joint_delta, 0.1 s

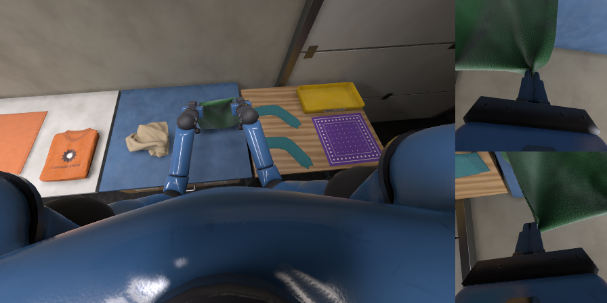R joints -12 5 105 -5 -52 6, 637 -109 1094, 84 11 -54, -13 99 0, 3. L joints -14 5 104 -6 -52 7, 638 96 1095, 84 -12 -54, 14 99 0, 5. Torso joints 838. Base. Head -6 67. Camera 88 -6 1739, 38 -4 -92, -11 -99 0

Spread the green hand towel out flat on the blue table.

R491460510492509512497 L490460508491511514498 B500500500
